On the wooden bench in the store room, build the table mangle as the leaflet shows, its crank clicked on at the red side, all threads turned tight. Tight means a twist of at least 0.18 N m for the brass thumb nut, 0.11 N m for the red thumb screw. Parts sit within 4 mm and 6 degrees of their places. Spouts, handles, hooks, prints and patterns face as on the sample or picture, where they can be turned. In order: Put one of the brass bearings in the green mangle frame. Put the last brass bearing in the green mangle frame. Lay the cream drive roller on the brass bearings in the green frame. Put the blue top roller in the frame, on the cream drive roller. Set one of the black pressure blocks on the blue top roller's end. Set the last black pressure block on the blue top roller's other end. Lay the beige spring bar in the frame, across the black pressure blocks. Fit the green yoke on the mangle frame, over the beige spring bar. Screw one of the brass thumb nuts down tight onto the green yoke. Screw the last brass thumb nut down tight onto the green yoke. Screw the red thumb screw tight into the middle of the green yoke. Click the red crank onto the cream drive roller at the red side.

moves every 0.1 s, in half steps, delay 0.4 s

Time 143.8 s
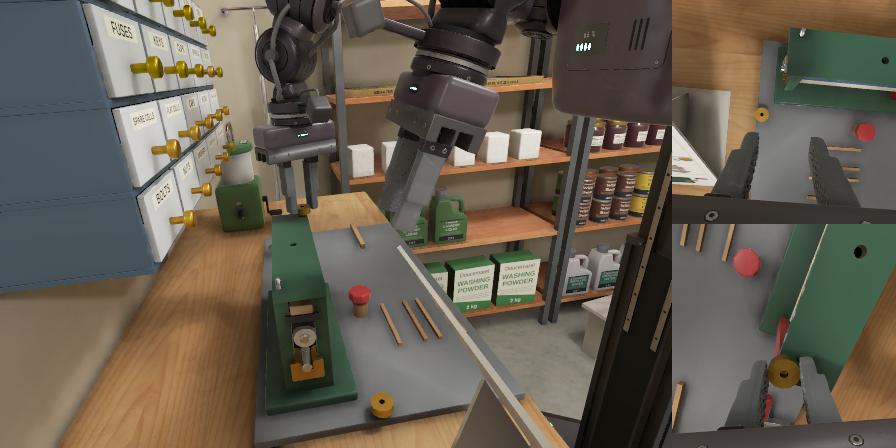C522 R485552388500600500408500460025e530461445 L514537336466594499485496599040e580460279

R504498502498598500505e499504492
R504498502498576500505e501498492
R504498502500538500500
hold
hold
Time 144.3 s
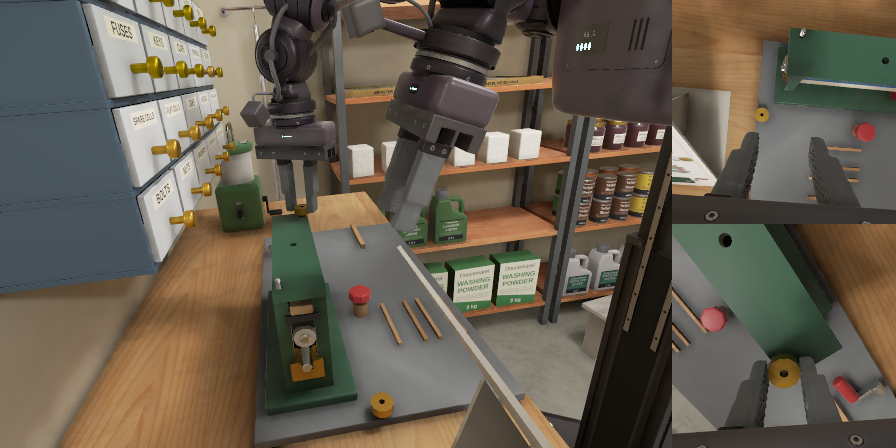C522 R485552388499600500410499543025e530462445 L514537336466594499485496599040e580460279

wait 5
R502500500
hold
hold
hold
R502500500498544500500e498508496
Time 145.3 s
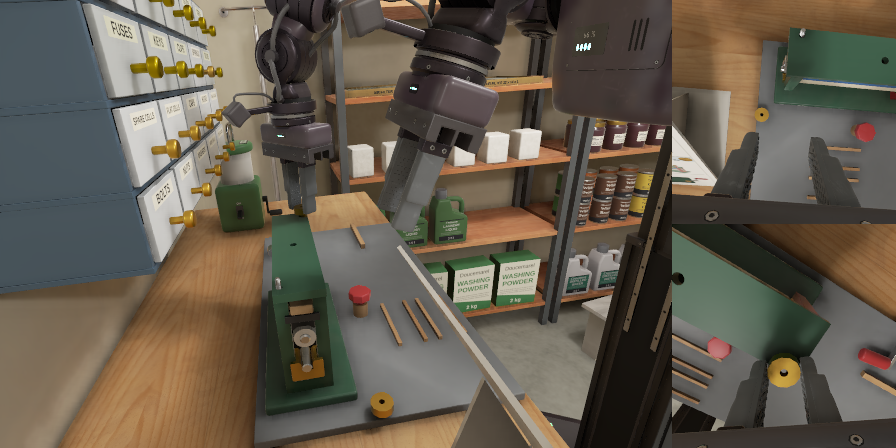C522 R485552388499600500430499571025e531461445 L514537336466594499485496599040e580460279

R502500500498588500500e498508496
R504500502500600500500
R506500503500594500500
R506500503498562500500
hold
hold
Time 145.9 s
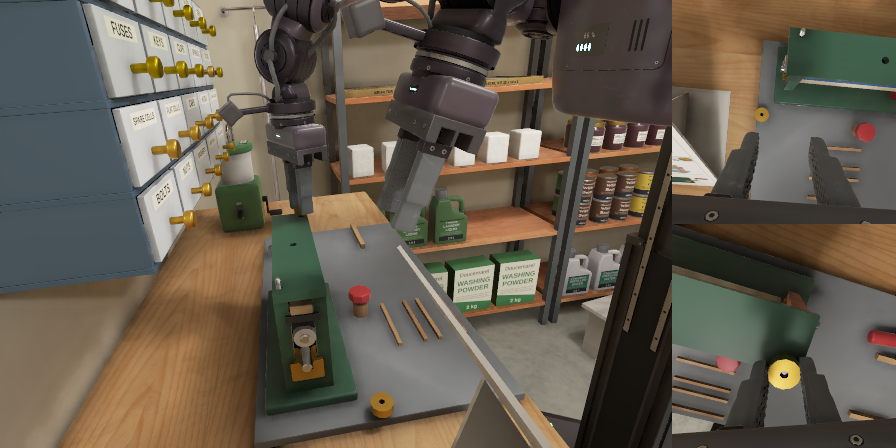C522 R485552388499600500457500590025e530462445 L514537336466594499485496599040e580460279

hold
R502500500500500500514 L502506500498506498500
R504496500 L502514500496514496500
R504480502500498500500e504484496 L500522498492522495500
R508464503498494502500e506472505 L498530496491530493500
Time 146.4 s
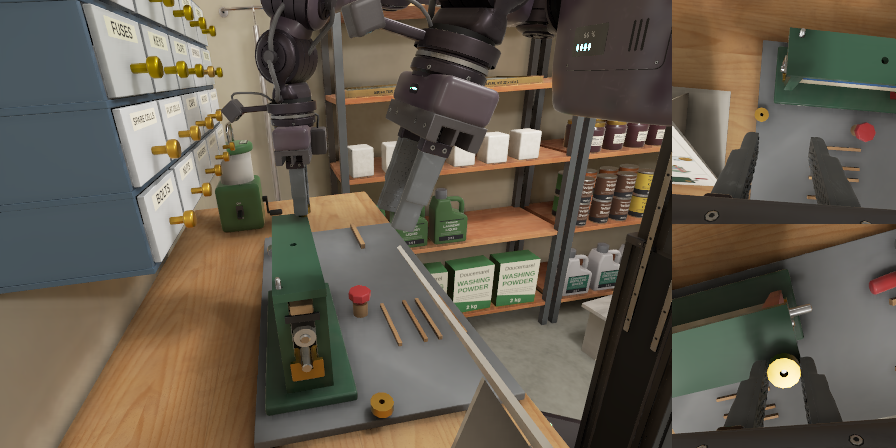C522 R485552388499600500500500600025e530465446 L514537336466594499485496599040e580460279

R519462506495484508500e507468529 L501532494491532493500
R533484514495474513500 L502532496491532493500
R535498516494468515500 L500532498491532491500
R531504513494468515500 L496534498491532491500
R529506513496468516500 L494536495493534493500
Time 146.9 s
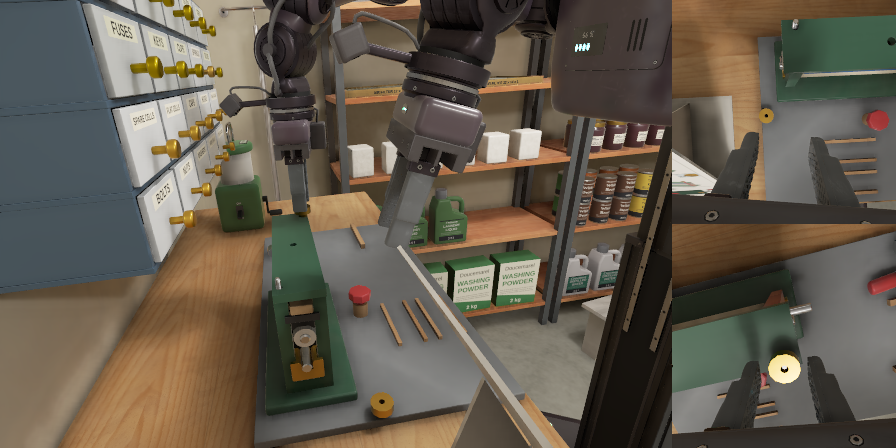C522 R486547388498600499497501600039e531460449 L513543335471596500504502600040e579462279

R531504511496468516500 L497536494493534491500
R535504512498468516500 L501534494493532491500e480502516
R535504514498468516500 L501532494493532493500
R533502512498470518500e511492531 L499530494495534493500
R531502511500472518500 L498532496495534491500
